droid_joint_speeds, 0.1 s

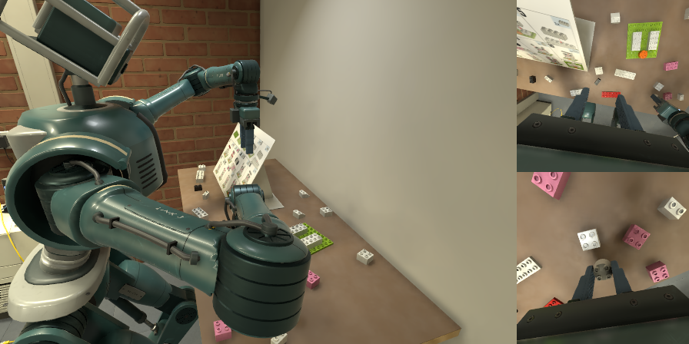R joints 91 51 -109 132 -101 76 -80, 320 -175 806, 0 0 -100, -31 -95 0, 30. L joints 113 33 -90 105 -67 98 -106, 397 102 1035, -1 0 -100, 0 -100 0, 49. Torso joints 314. Base. Camera 191 -659 1287, 28 88 -39, 95 -30 0

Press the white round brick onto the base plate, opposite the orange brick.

[0.11, -0.54, 0.25, -0.76, 0.44, 0.13, -0.77, 0.81, 0.00, 0.00, 0.00, 0.00, 0.00, 0.00, 0.00, 0.56, 0.000, 0.000, 0.000, 0.00]
